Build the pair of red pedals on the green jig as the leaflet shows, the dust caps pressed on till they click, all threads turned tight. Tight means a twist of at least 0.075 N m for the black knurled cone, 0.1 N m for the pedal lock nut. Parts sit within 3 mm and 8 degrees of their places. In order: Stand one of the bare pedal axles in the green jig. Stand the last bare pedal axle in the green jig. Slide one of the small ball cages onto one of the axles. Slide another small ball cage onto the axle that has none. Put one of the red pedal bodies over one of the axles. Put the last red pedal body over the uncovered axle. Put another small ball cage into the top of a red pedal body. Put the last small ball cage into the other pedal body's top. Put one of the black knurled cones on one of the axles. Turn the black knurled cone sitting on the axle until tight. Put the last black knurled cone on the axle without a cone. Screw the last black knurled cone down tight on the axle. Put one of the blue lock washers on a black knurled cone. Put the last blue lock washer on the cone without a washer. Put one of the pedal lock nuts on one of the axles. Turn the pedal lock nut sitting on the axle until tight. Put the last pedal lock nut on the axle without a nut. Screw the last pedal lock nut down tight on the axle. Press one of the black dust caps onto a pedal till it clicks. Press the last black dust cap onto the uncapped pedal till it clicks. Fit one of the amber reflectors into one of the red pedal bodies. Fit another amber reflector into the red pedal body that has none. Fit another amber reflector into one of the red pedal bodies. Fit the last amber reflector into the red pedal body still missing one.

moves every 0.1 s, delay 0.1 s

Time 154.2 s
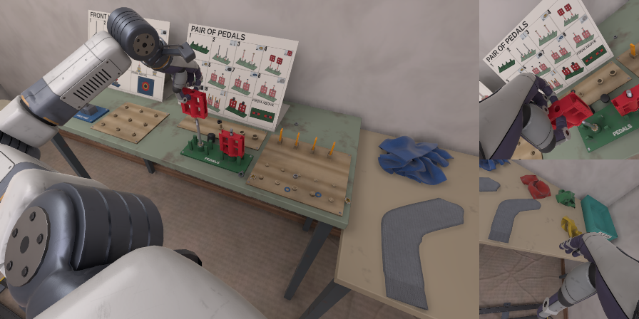C546 R642570208500600500574500567096t515488623i521606624m504606625r487607622l472604602e589543120 L467587389506600502456504410008t518470606i518438608m507455562r490458556l478458551e395571317 E547546

L500512500
L499514499
L500519499
L500525500
L500529500e497507492
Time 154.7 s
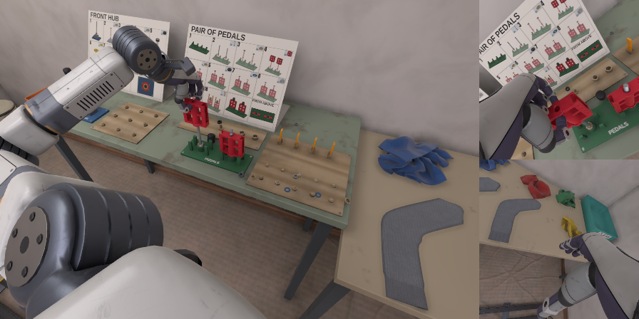C546 R642570208500600500574500567096t515488623i521606624m504606625r487607622l472604602e589543120 L467597389506600501456503410008t518470606i518438608m507455562r490458556l478458551e393572314 E547546

L500531500e497508492
L500529500e498505494
L500523500e498503495
L500515500
L500512500
